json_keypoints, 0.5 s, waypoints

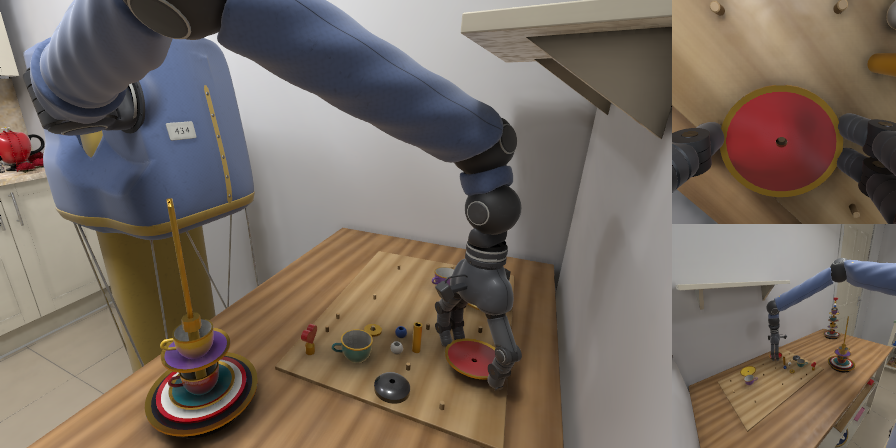R 879 -65 44, 0 1 -100, -77 63 0, 90, tips 0 -59 177, 15 52 178, -15 55 178. Base. Camera 954 -622 475, -50 79 -35, 85 53 -1
{"arm": {"points": [878.8, -65.3, 164.0, 921.3, -99.4, 43.9, 836.6, -29.9, 44.1], "thumb": [0.0, -59.0, 176.7], "index": [15.2, 51.5, 177.9], "middle": [-15.2, 54.5, 178.1]}, "base": [0.0, 0.0, 0.000]}

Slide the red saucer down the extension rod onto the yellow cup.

{"arm": {"points": [830.5, -75.5, 231.3, 880.8, -103.9, 115.9, 807.8, -43.6, 108.4], "thumb": [0.0, -45.3, 176.6], "index": [15.2, 41.3, 177.5], "middle": [-15.2, 41.7, 177.7]}, "base": [-0.1, 0.0, 0.000]}
